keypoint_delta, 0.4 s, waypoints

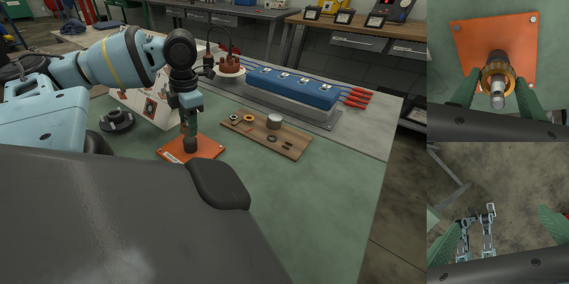R 402 123 -237, 0 100 0, 39 0 -92, 110. L -72 336 442, -1 100 0, 50 0 -87, 51. Base. Head 67 42. Camera 438, 0 67 74, 100 0 0

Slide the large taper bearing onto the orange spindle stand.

R500500500 L500530499498500504502500497
